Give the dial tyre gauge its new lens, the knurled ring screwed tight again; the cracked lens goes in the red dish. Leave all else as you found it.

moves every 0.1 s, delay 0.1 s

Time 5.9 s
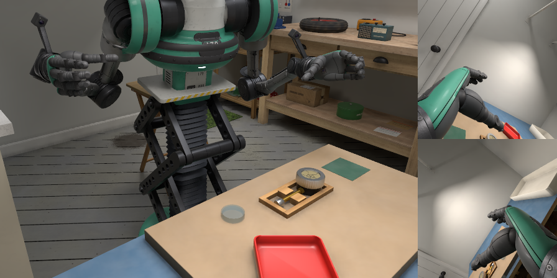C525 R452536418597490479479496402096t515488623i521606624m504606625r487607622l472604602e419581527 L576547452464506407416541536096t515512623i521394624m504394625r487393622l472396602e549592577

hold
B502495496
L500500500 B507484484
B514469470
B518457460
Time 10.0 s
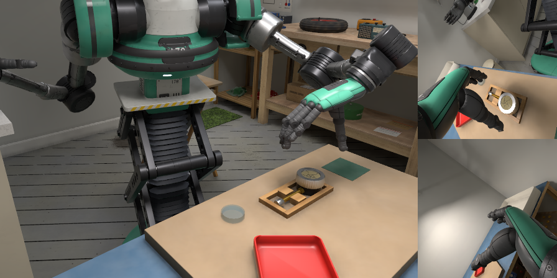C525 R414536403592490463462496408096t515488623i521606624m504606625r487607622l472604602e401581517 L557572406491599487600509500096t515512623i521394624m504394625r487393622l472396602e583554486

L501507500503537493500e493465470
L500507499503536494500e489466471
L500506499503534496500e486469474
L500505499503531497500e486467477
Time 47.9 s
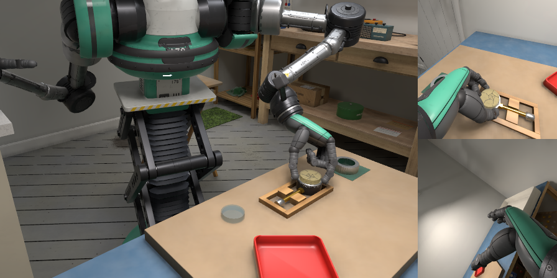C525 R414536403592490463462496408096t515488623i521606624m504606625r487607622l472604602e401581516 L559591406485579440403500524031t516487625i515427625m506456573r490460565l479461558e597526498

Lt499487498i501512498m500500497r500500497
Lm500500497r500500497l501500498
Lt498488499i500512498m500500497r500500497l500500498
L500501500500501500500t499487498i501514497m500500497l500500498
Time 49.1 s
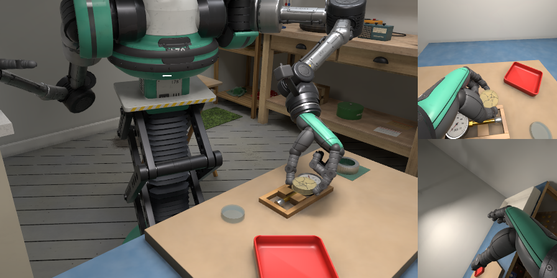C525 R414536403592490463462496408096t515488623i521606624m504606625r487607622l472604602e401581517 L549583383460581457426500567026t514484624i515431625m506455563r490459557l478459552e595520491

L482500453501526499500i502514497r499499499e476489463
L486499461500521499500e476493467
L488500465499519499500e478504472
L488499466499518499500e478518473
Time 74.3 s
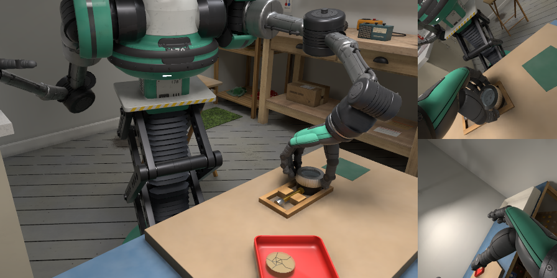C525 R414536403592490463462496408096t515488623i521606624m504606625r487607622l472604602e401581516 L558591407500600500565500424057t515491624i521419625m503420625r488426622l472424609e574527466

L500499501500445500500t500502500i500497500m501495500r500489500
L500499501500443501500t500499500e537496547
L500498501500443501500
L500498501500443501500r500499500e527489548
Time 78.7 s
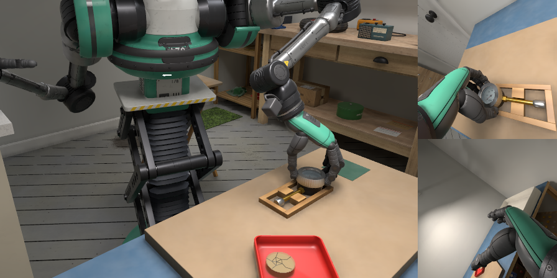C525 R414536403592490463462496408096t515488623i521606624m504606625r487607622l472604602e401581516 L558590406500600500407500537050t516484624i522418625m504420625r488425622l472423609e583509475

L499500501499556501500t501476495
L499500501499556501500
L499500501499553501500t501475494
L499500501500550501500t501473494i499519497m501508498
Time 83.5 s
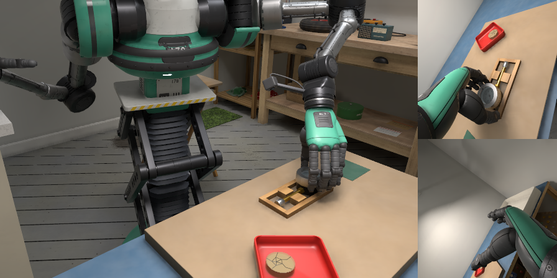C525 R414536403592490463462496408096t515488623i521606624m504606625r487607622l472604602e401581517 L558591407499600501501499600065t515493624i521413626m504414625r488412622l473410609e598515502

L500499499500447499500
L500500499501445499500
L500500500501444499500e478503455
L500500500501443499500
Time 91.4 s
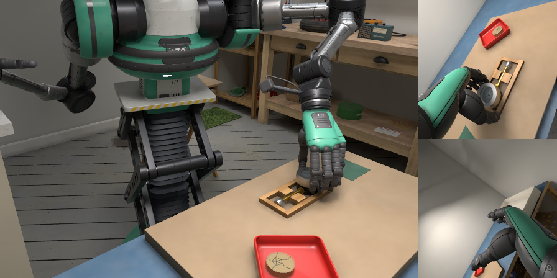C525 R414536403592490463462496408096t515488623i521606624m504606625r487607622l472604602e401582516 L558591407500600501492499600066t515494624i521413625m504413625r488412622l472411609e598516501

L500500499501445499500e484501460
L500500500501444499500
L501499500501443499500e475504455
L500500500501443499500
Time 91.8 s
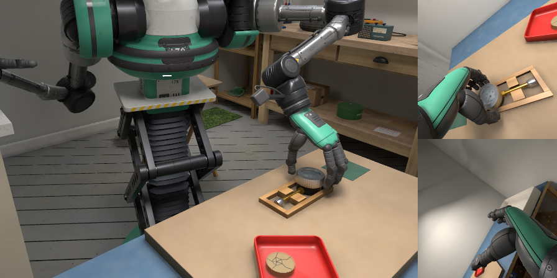C525 R414536403592490463462496408096t515488623i521606624m504606625r487607622l472604602e401581516 L558591406499600499419500559066t515494624i521413625m504413625r488412622l472411609e592518487

L500500500502443499500e471510460
L499501501502444499500
L499500501502444500500e469501467
L499500501502450500500e471489473
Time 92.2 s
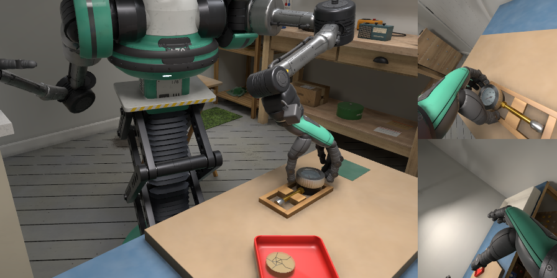C525 R414536403592490463462496408096t515488623i521606624m504606625r487607622l472604602e401581516 L558591406500600499402500482066t515494624i521413625m504413625r488412622l472411609e581522472

L499498500501462500500e477485481
L499499501501477500500e485491488
hold
hold
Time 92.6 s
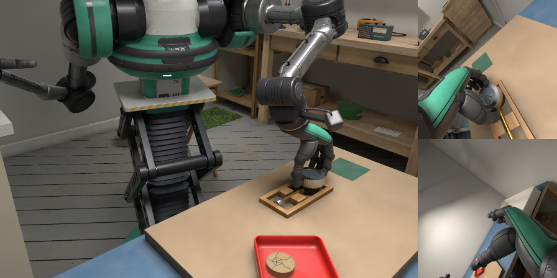C525 R414536403592490463462496408096t515488623i521606624m504606625r487607622l472604602e401581517 L558591406500600500421500439066t515494624i521413625m504413625r488412622l472411609e571518464

hold
Lt500497500i500503500m500503500r500502500l500501500
Lt500491500i500508500m500508500r500508500l500507500
Lt500498500i500501500m500501500r500507500l500505500
L500500500500501500500t500489500i500505500m500502500r500506500l500505499
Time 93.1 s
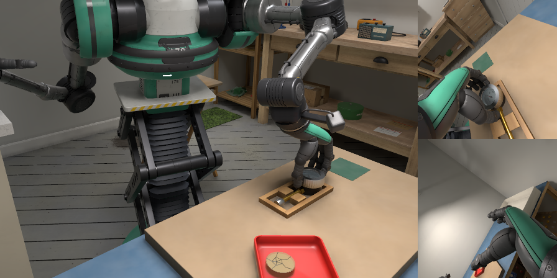C525 R414536403592490463462496408096t515488623i521606624m504606625r487607622l472604602e401581517 L558591406500600500421500439059t515491624i521417625m504416625r488415622l473414610e571517464

Lt501477497i500510499m500504499
L500500500500503500500t502465492i499518498m500509499l500502500
L501500501500512500500t503464490i499518497m500508498
L502500501500524500500t503463489i499522496m500511498r500502500l500502500
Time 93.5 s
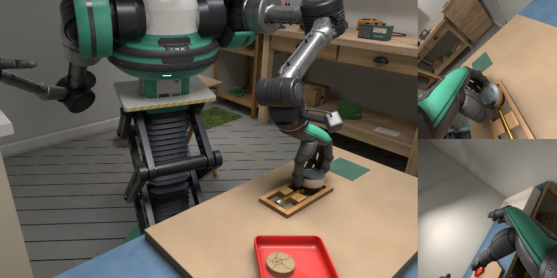C525 R414536403592490463462496408096t515488623i521606624m504606625r487607622l472604602e401581516 L558591406500600500420500441051t515485624i521419625m504420625r488421622l473419609e571517464

L502500501500538500500t503464490i500523496r500505500l500504500e516485516
L502500501499550500500
L502500502499556501500t502465490e525481528
L501500502500557501500t502468492i499520497m500509499
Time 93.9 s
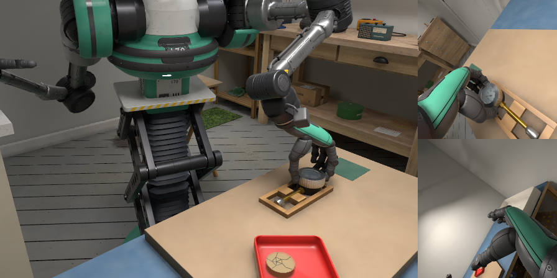C525 R414536403592490463462496408096t515488623i521606624m504606625r487607622l472604602e401581516 L558591406500600500401500487050t516484624i522419626m504420625r488425622l473423609e577513469

L500500501500557500500t502471493i499519497m500508499
L500501501499557500500t501474494i499518497e528494542
L499501501499557501500t501475495i499517498m501507499
L498500501500557501500t501476495e524508544
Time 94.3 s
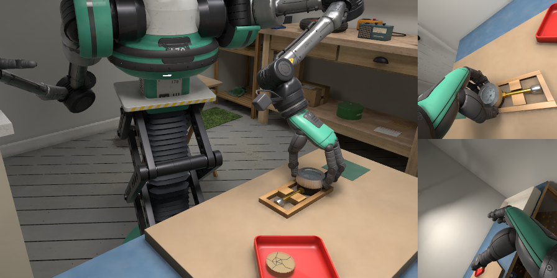C525 R414536403592490463462496408096t515488623i521606624m504606625r487607622l472604602e401581516 L559591406500600500422500563050t515484624i521419625m503420625r488426622l473423609e588508483

L498500501500554501500t501477495
L499501501500550502500
L498501501499544502500t502474494i499519497m501509498e506498518
L498501502499538501500t503470493i499521497m501510498
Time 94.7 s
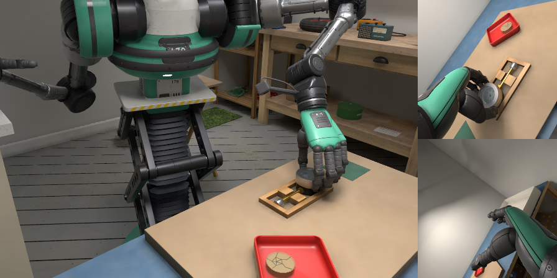C525 R414536403592490463462496408096t515488623i521606624m504606625r487607622l472604602e401581516 L559591406500600501487499599051t514484624i521418626m504419625r488426622l473423609e596510498

L498500501500534501500t504469492i499522496
L498500501500532501500m501512498e503515503
L498500501500533501500
L499500501500535501500
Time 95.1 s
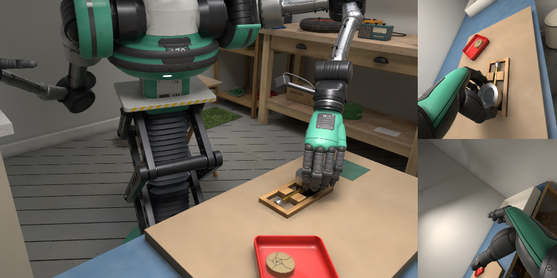C525 R414536403592490463462496408096t515488623i521606624m504606625r487607622l472604602e401581516 L559591406501600500537500593050t513484624i520418625m504419625r488426622l473423609e598511501

L498500501500536501500t506471493i500521497m501511498
L498499501500542501500
L498500501500549501500t505473494i500519497m501510498
L498500501500554501500e483515461
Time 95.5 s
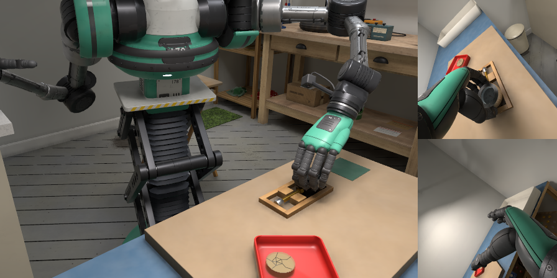C525 R414536403592490463462496408096t515488623i521606624m504606625r487607622l472604602e401581517 L559591406501600500579500562050t514484624i521418626m504419625r488426622l473423609e597520497

L498500502500556501500
L498500502500557500500e471507452
L499500502500557500500
L499500502501551500500
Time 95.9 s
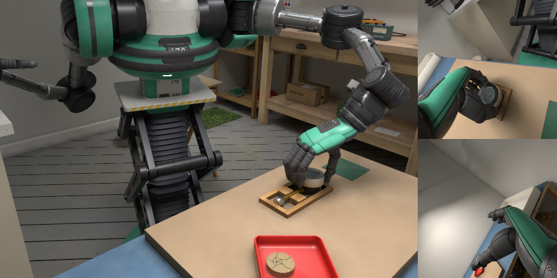C525 R414536403592490463462496408096t515488623i521606624m504606625r487607622l472604602e401581517 L559591406500600499600500498050t514485624i521419626m504420625r488426622l473423609e588526480

L499500502501542500500t504473494i499518497m500508498e469501467
L499500502501533499500
L500500503501527499500t499472494i500517498m501506499
L500500503501522499500
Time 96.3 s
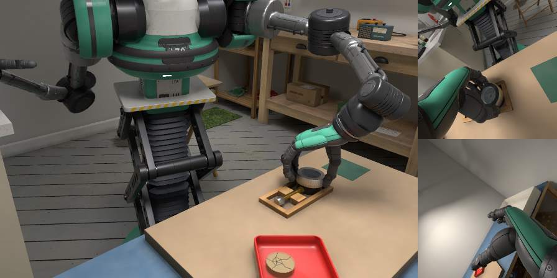C525 R414536403592490463462496408096t515488623i521606624m504606625r487607622l472604602e401581516 L558591405499600499574500433050t520486625i520419625m503422625r488426622l473423609e575526467

L501500503501518499500t495472493
L501500503501512499500
Lt492471493i502517497
Lt491470493i502518497
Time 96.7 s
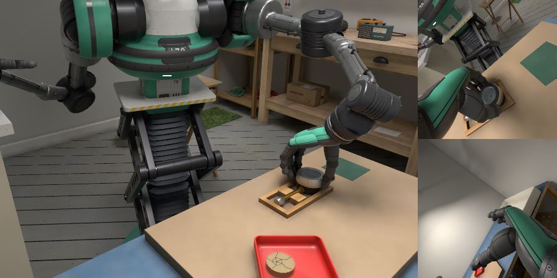C525 R414536403592490463462496408096t515488623i521606624m504606625r487607622l472604602e401581517 L558591406499600499556500417050t522486624i519419626m504422625r488426622l473423609e571527463

Lt490470493
Lt496474495i501515498
Lt496488498i500507499m501502499
Lt501500500i499500500m500499500
Lt500501500i500499500r500499500l500499500
L500500501t500501500i500498500m500498500r500498500l500498500
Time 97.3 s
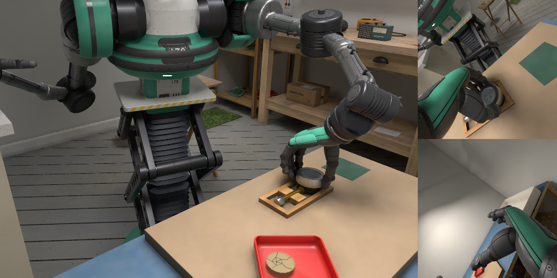C525 R414536403592490463462496408096t515488623i521606624m504606625r487607622l472604602e401581516 L558591406499600500555500416052t522487624i520419625m503421625r488426622l473423609e571527463

Lt500501500i500497500m500498500r500497500l500497500
Lt500502500i500496500m500496500r500495500l500495500
L500490501499499500500t496509500i500491500m500491500r500486500l500488500
L500476502497497500500t495513500i501487500m500486500r500484500l500485498e513484510
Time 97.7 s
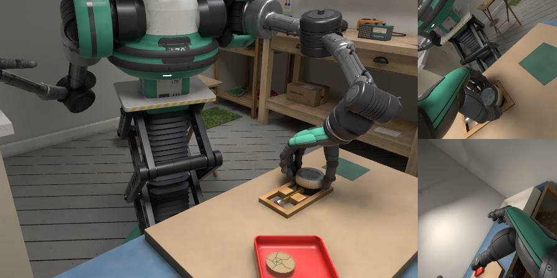C525 R414536403592490463462496408096t515488623i521606624m504606625r487607622l472604602e401581516 L558591406499600500554500416057t522490624i520416625m503419625r488422622l472420609e570527463

L500468505490490500500t495515499i501487500m501484500r500481499l500486495e531478526
L499469511483482502500t497511499i501488499m501488500r500487499e546479547
L498473515478476503500i500495500r500492500l500493497e550484562
L497476517476474504500t499503500m500497500r500497500l499494497
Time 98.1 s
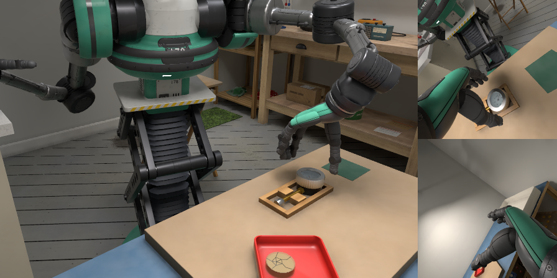C525 R414536403592490463462496408096t515488623i521606624m504606625r487607622l472604602e401581516 L558581408500599486565490425090t517506624i521400625m504401625r488401622l473405607e582520474

L495480517476474504500
L494483515478476504500
L495485512480479504500
L496488510483482503500
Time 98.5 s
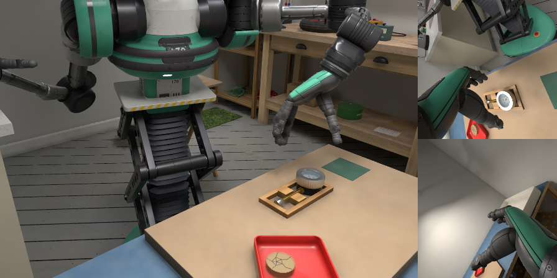C525 R414536403592490463462496408096t515488623i521606624m504606625r487607622l472604602e401581516 L557572412504591458585475454095t516509624i521398626m504398625r488398622l473402605e598517500

L497490509486485503500
L497492507489488502500
L498495504493493501500
L499498502497497501500
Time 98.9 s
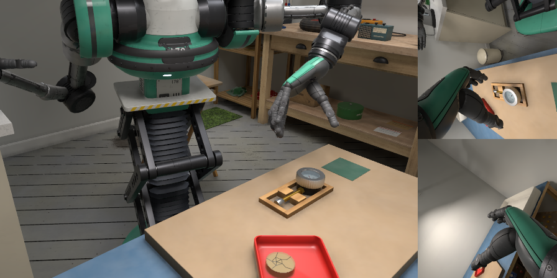C525 R414536403592490463462496408096t515488623i521606624m504606625r487607622l472604602e401581516 L556567416513579441594472483095t516509624i521399626m504398625r488398622l473402606e601518516

hold
hold
hold
hold
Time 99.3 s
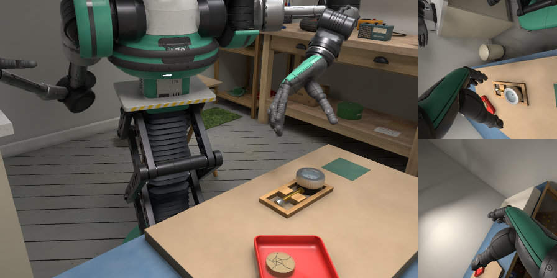C525 R414536403592490463462496408096t515488623i521606624m504606625r487607622l472604602e401581516 L556566416515577438595472489095t516509624i521399626m504398625r488398622l473402606e602519518

hold
hold
hold
hold
